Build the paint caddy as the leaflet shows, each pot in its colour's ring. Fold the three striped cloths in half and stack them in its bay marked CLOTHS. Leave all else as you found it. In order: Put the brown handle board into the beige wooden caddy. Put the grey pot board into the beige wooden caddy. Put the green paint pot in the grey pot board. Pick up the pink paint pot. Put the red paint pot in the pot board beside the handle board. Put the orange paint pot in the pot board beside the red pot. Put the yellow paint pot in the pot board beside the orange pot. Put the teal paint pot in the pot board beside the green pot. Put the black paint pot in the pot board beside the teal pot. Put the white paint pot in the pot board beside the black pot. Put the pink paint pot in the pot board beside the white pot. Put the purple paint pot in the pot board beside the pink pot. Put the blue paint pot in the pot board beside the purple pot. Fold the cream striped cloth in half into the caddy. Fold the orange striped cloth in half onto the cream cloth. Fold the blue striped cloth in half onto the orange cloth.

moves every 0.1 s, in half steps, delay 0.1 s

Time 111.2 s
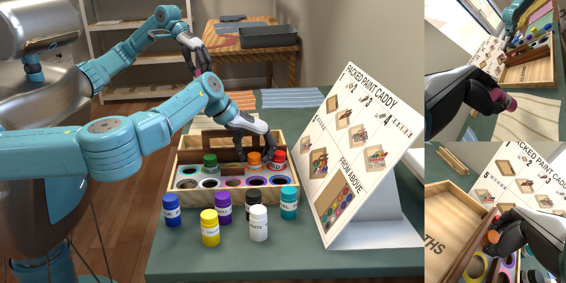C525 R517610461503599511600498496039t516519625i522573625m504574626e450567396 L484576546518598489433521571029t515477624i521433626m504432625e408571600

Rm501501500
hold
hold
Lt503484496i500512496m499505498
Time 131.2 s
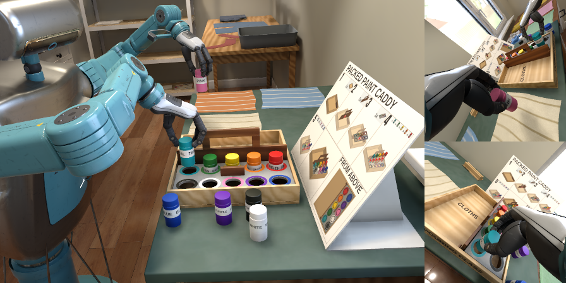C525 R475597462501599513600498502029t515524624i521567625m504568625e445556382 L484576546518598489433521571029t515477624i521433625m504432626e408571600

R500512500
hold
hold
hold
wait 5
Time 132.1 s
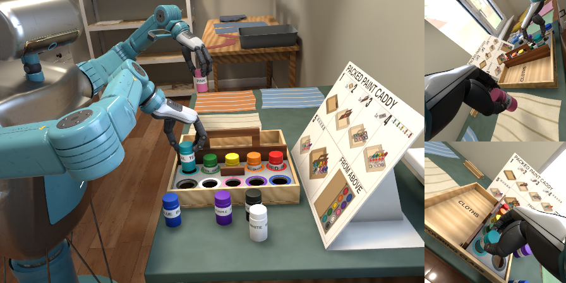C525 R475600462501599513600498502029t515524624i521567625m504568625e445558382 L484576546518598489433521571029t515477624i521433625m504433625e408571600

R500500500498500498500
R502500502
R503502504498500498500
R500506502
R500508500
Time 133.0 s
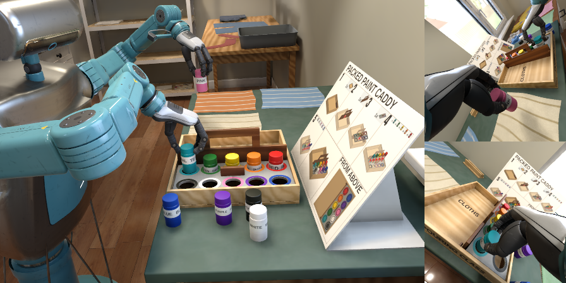C525 R475603463502599511600497502029t515524624i521567625m504568625e446559383 L484576546518598489433521571029t515477624i521433625m504433625e408571600

R500510500
R500512500
R500512500
R500512500
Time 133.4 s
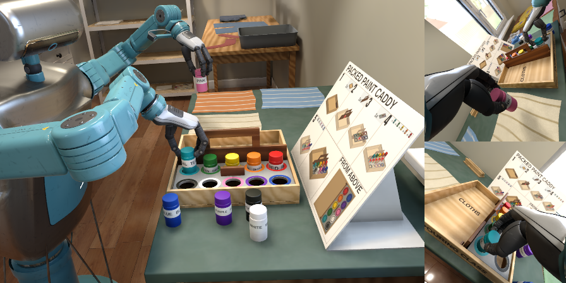C525 R475604463503599511600497502029t515524624i521567625m504568625e446560383 L484576546518598489433521571029t515477624i521433625m504433625e408571600

R500510500
R500510500
R500510500
R500512500
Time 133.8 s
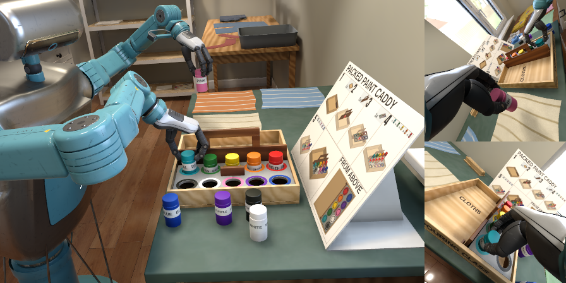C525 R475607463503599511600497502029t515524624i521567625m504568625e446561383 L484576546518598489433521571029t515477624i521433625m504433625e408571600

R500512500
R500500500
hold
hold
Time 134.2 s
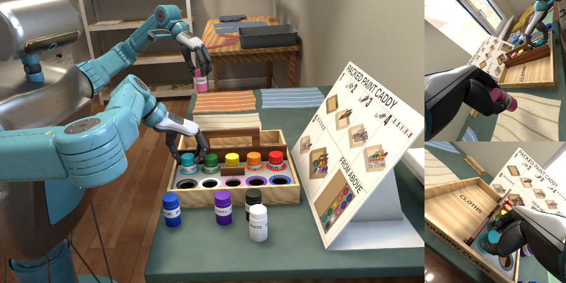C525 R475609463503599511600497502029t515524624i521567625m504568625e446562383 L484576546518598489433521571029t515477624i521433625m504433625e408571600

hold
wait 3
R498500498500500498500
R494500499499500492500
R492500499498500488500
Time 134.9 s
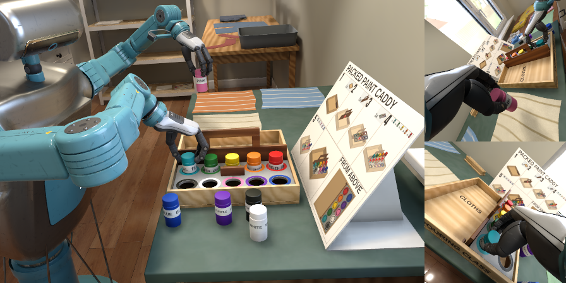C525 R475609463503599511600497502029t515524624i521567625m504568625e446562383 L484576546518598489433521571029t515477624i521433625m504433625e408571600

R492502501500500488500
R496504501500500490500
R498506500
R498506500
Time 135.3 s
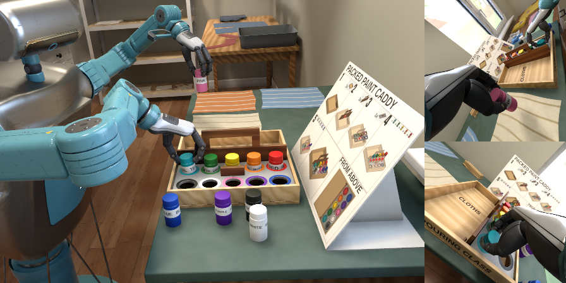C525 R474609463511599511599488502029t515524624i521567625m504568625e446562383 L484576546518598489433521571029t515477624i521433625m504433625e408571600

R498506500
R500504500
R500504500
R500504500
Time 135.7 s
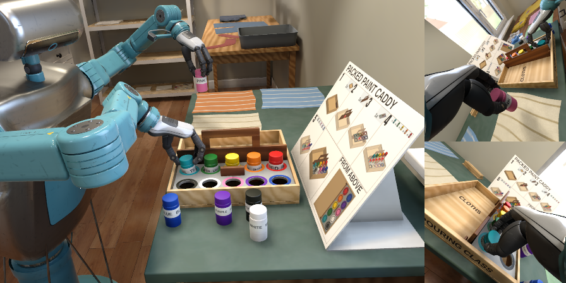C525 R474610463512599511599488502029t515524624i521567625m504568625e446563384 L484576546518598489433521571029t515477624i521433625m504433625e408571600

R500506498
R500500500
hold
hold
hold
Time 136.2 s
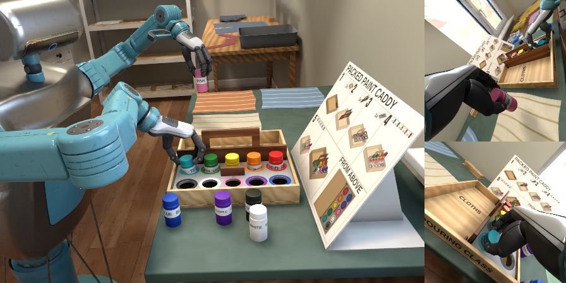C525 R474610463512599511599488502029t515524624i521567625m504568625e446563384 L484576546518598489433521571029t515477624i521433625m504433625e408571600

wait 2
Rt500508498i500495499m500497499
Rt500501500i500499500m500499500
Rt500499500i500501500m500501500
Rt500499500i500502500m500502500
Rt500498500i500502500m500502500
Rt500498500i500502500m500502500
Rm500502500
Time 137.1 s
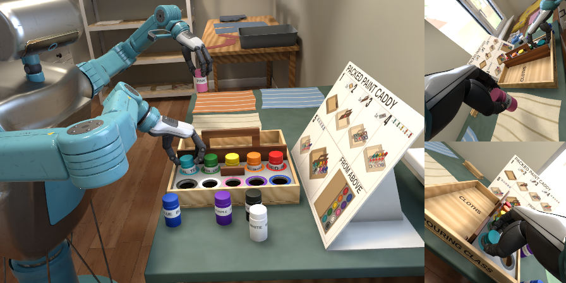C525 R474610463512599511599488502034t515522624i521570625m504570625e446563384 L484576546518598489433521571029t515477624i521433625m504433625e408571600

Rt500499500
Rt500501500
Rt500501500
hold
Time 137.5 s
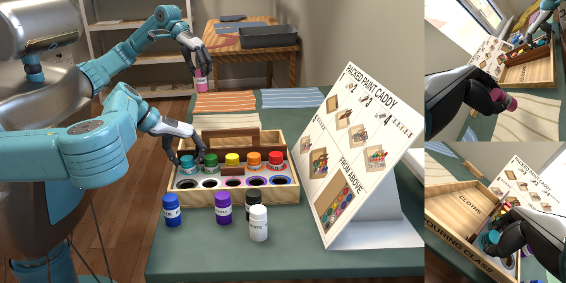C525 R474610463512599511599488502036t515520624i521571625m504572625e446563384 L484576546518598489433521571029t515477624i521433625m504433625e408571600

hold
R500492500
R500482500
R500470498
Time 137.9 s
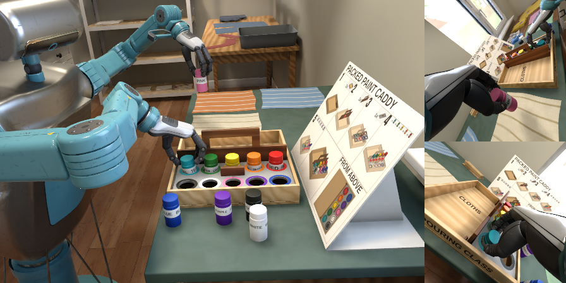C525 R474610463512599511599488502036t515521624i521571625m504572625e446563384 L484576546518598489433521571029t515477624i521433625m504433625e408571600

R500460498 Lt500484496i499510497m501506498
R504454497500502500500i500501500m500501500
R509452492t500499500i500502500m500502500
R524464474500506502500
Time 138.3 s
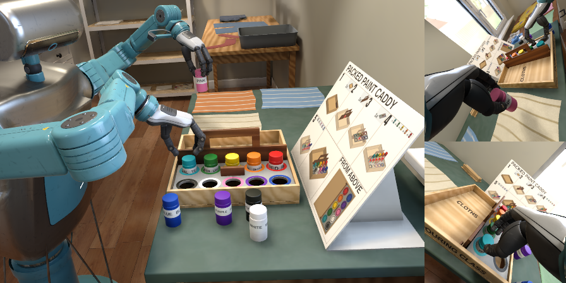C525 R474603463512599511599488502036t515521624i521571625m504572625e446559383 L484576546518598489433521571029t515477624i521433625m504433625e408571600

R541478455501508504500t500498500i500503500m501502500
R555490440501510506500t500498500e484500462
R562498433501512506500t500497500i500503500m500502500e481502459
R565500430501514506500e481504461
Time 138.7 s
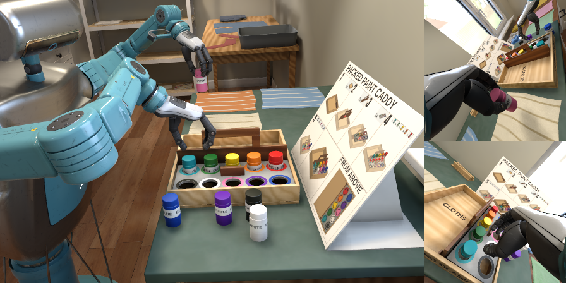C525 R482596454510599510599491496040t515520624i521574625m504575625e443557377 L484576546518598489433521571029t514477624i521433625m505433625e408572600

R565500428501514506500t500498500i500502500m500502500
R565502428501514504500
R565502430501514504500t500498500i500501500m500502500
R565500430499514506500i500501500
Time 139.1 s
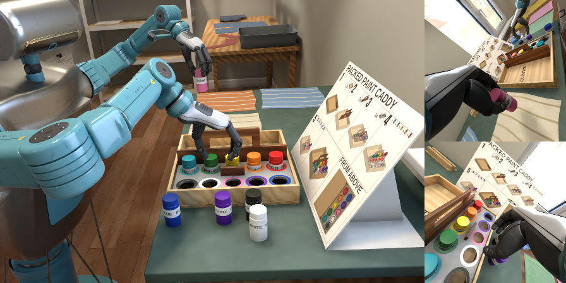C525 R496596439506599510599495486044t515517624i521577625m504577625e440559370 L484576546518598489433521571029t514477624i521433625m505433625e408571600

R564502433499512506500i500501500
R553514442501510504500
R539528455500508502500
R522542474500506500500e499518494
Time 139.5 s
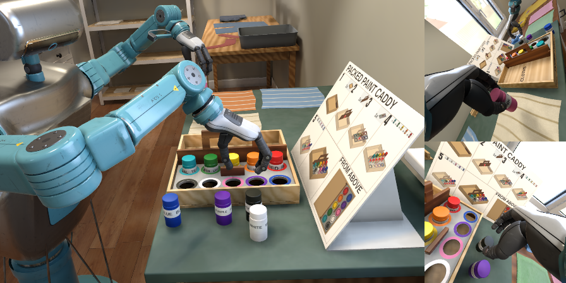C525 R509598425503599510597500477047t514516624i521578625m504578625e439561368 L484576546518598489433521571029t514477624i521433625m505433625e408571600

R511550490e499518496
R504550497e499520496
R500544500
R500532500
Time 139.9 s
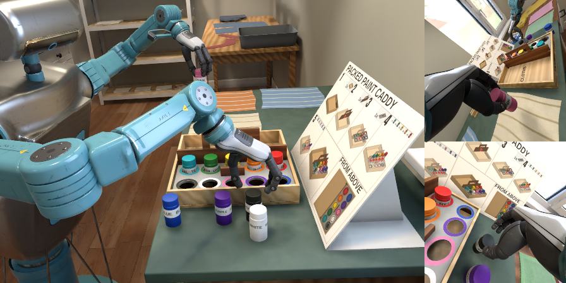C525 R513607422503599510597500475047t514516624i521578625m504578625e439565367 L484576546518598489433521571029t514477624i521433625m505433625e408571600

R500522500 Lt502483497
R498512500
hold
hold
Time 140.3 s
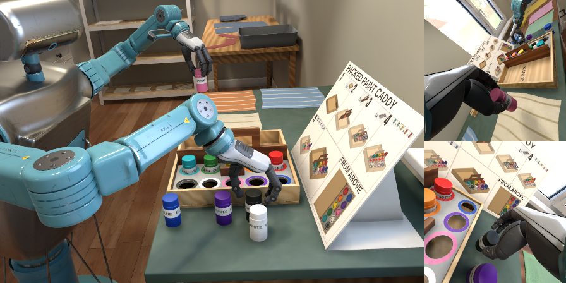C525 R512613422503599510597500475047t514516624i521578625m504578625e439568367 L484576546518598489433521571029t515478625i520433625m505433625e408571600

Rt501503500i500497500m500497500
Rt501505500i500495500m500495500
Rm500495500
Rt500504500i500495500m500495500
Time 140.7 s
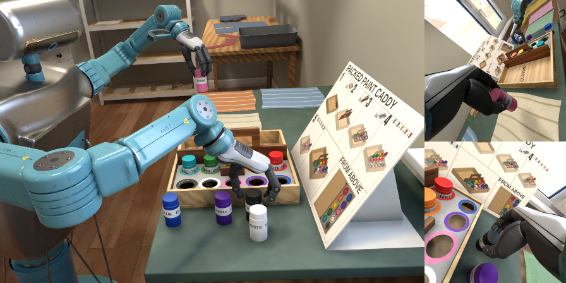C525 R512613422503599510597500475041t515519624i521574625m504575625e439568367 L484576546518598489433521571029t515478625i520433625m505433625e408571600

Rt500503500i500495500m500495500
Rt500503500i500495500m500495500
Rt500503500i500495500m500495500
Rt500499500i499500500m500495500
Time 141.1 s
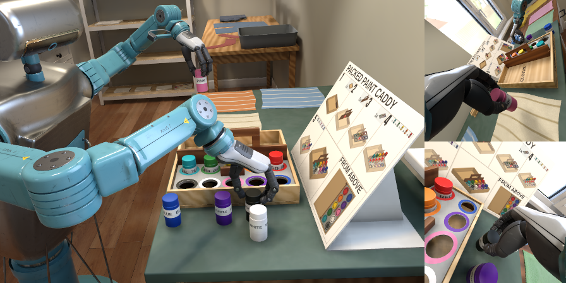C525 R512613422503599510597500475032t515522624i521569625m504569625e439568367 L484576546518598489433521571029t515478625i520433625m505433625e408571600

Rt499500500i500499500m500499500
Rt500507499i500496499m500499499
Rt501514497i500492498m500498498
Rt501512497
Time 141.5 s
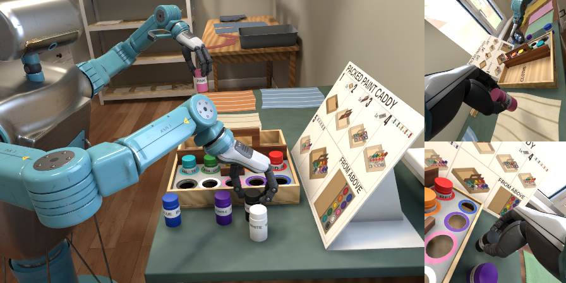C525 R512613422503599510597500475031t515522624i521568625m504567625e439568367 L484576546518598489433521571029t515478625i520433625m505433625e408571600

Rt501511498i499492498m500496499
Rt501511498
hold
Rt501512498
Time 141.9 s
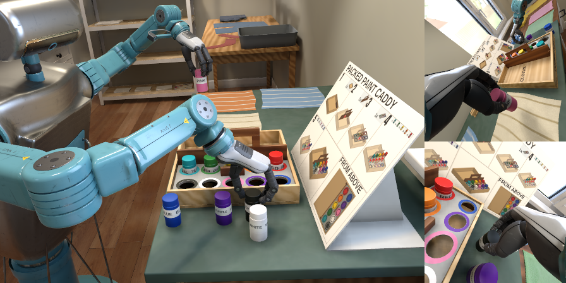C525 R512613422503599510597500475030t515523624i521568625m504567625e439568367 L484576546518598489433521571029t515478625i520433625m505433625e408571600

Ri500491498m501496499
hold
Rt501513498
R500498500t501514497m500495498
R500492500i499491498
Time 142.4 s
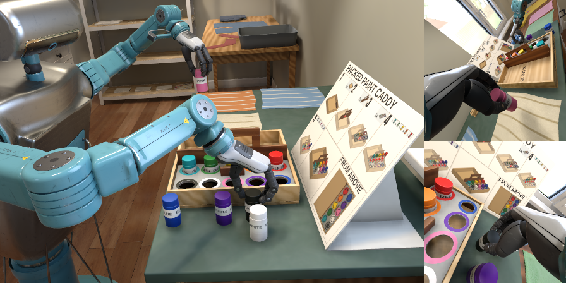C525 R512613422503599510597500475030t515523624i521568625m504567625e439568367 L484576546518598489433521571029t515478625i520433625m505433625e408571600

R500482500 Lt502483496i500509498m500505498
R500468502
R500458502t502515496i500490497
R500444500t502516496i500489497
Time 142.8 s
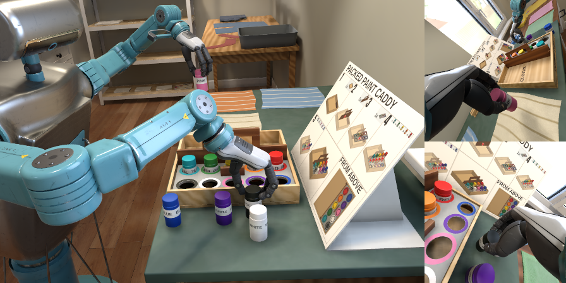C525 R512609422503599510597500475029t515523624i521568625m504567625e439566367 L484576546518598489433521571029t515477625i521433625m504433625e408571600

R500436500
R491436506500496500500e496462503
R478444514500492500500
R460464525500488500500
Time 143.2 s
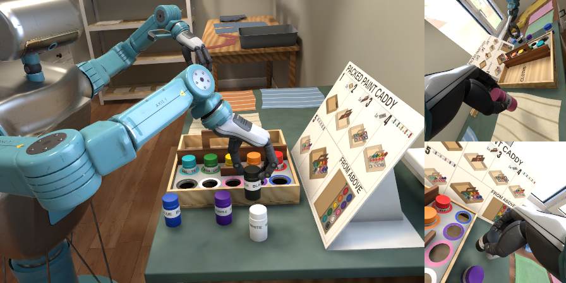C525 R512597422503599510597500476029t515523624i522567625m504567625e439560368 L484576546518598489433521571029t515477625i521433625m504433625e408571600

R441486536500482500500
R432496542500478500500
R430498542500478500500
R430500544500478500500
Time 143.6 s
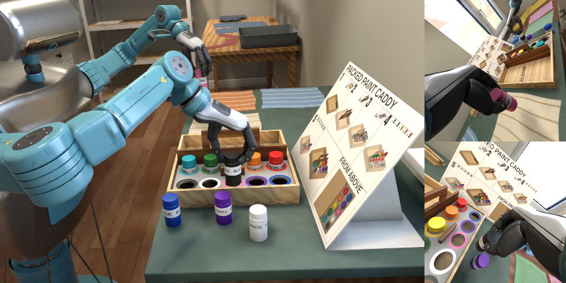C525 R500592429502599510599499488029t515523624i522567625m504567625e437558365 L484576546518598489433521571029t515477625i521433625m504433625e408571600

R428500544500476500500e492494491
R428500544500476500500e493490493
R432500544500478500500
R441506538500480500500
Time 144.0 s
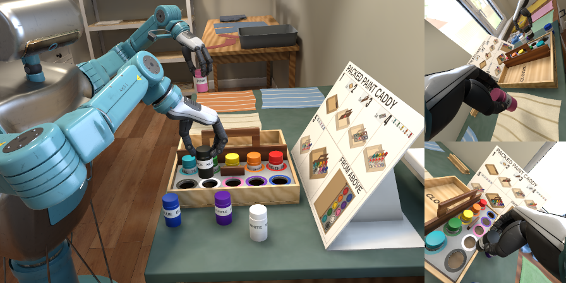C525 R485592438501599510600498505029t515523624i522567625m504567625e435557364 L484576546518598489433521571029t515477625i521433625m504433625e408571600

R452514530500484500500
R470524517
R487532508500496502500
R498532502
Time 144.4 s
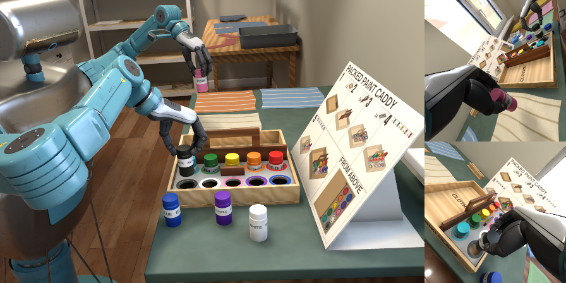C525 R475594444501599510599498516029t515523624i522567625m504567625e436558364 L484576546518598489433520571029t515477625i521433625m504433625e408571600

R500524500
R500512500
hold
hold
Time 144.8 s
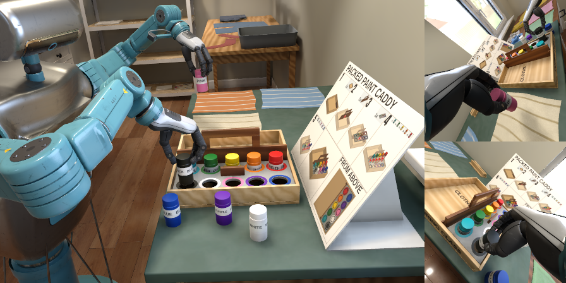C525 R474600445500599510599499517029t515523624i522567625m504567625e436561364 L484576546518598489433521571029t515477625i521433625m504433625e408571600

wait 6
R500500498502500500500
hold
R500502498
R500504500
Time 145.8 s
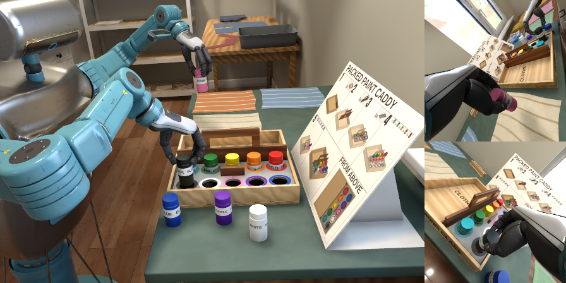C525 R474600445500599511599498517029t515523624i522567625m504567625e436561363 L484576546518598489433521571029t515477625i521433625m504433625e408571600

R500508500
R500508500
R500510500
R500510500
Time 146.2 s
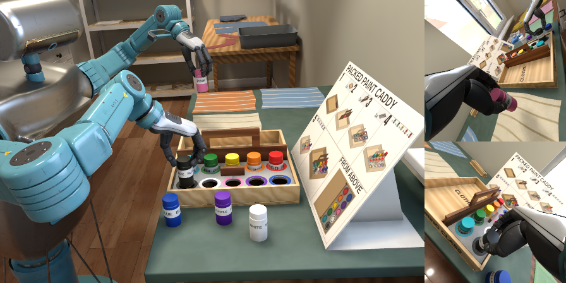C525 R474601445500599511599498517029t515523624i522567625m504567625e436562363 L484576546518598489433521571029t515477625i521433625m504433625e408571600

R500510500
R500512500
R500512500
R500512500
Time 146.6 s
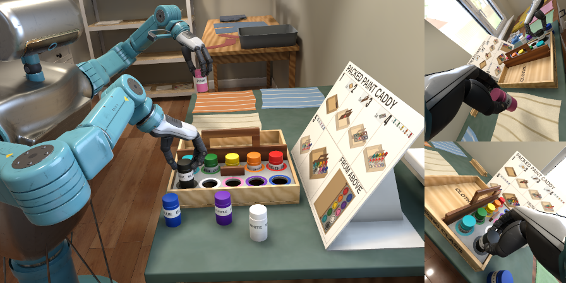C525 R474604445500599511599498517029t515523624i522567625m504567625e436564363 L484576546518598489433521571029t515477625i521433625m504433625e408571600

R500510500
R500510500e500500498 Lt501483496
R500510500e500500498
R500510500e500504498
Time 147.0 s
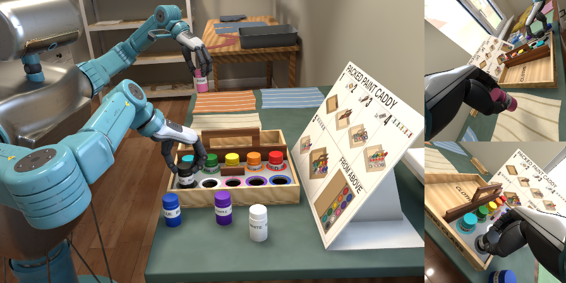C525 R474606445500599511599498517029t515523624i522567625m504567625e436565363 L484576546518598489433521571029t515477625i521433625m504433625e408571600

R500512500e500506498
R500512500
R500510500
R500508500
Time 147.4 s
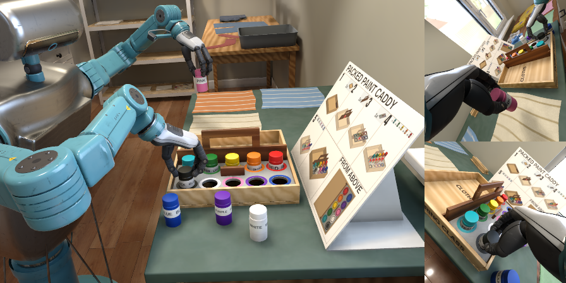C525 R475609445500599511599498517029t515523624i522567625m504567625e436566363 L484576546518598489433521571029t515477625i521433625m504433625e408571600

R500506500
R500506500
R500506500
R500506498
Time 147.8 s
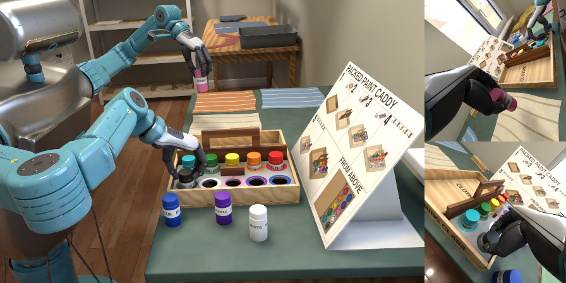C525 R475610445500599511599498517029t515523624i522567625m504567625e436567363 L484576546518598489433521571029t515477625i521433625m504433625e408571600

R500500500
hold
R500500500
hold
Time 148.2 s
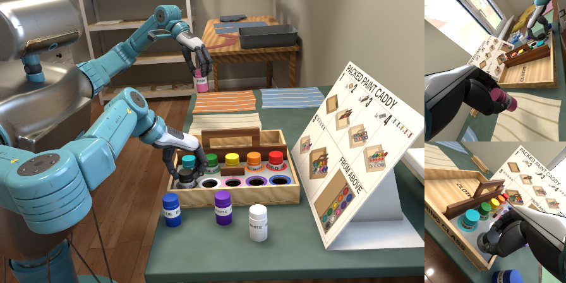C525 R475610445500599511599498517029t516523624i522568625m504567625e436567363 L484576546518598489433521571029t515477625i521433625m504433625e408571600

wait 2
Rt501513497i499491498m500496499
Rt501505499i500497499m500499500
Rt500499500i500501500m500501500
Rt500499500i500501500m500501500
Rt500498500i500501500m500502500
Rt500498500i500502500m500502500
Rt500497500i500503500m500503500
Ri500503500
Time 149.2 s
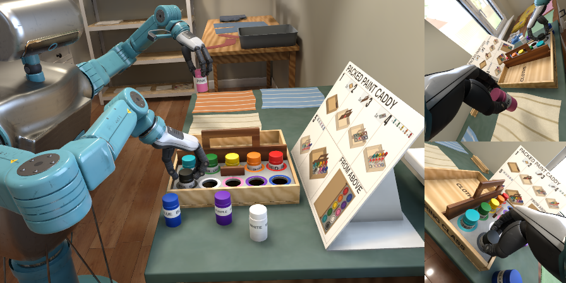C525 R475610445500599511599498517034t516521624i522570626m504569625e436567363 L484576546518598489433521571029t515477625i521433625m504433625e408571600

Rt500499500i500503500m500503500
Rm500503500
Rt500501500
hold
hold
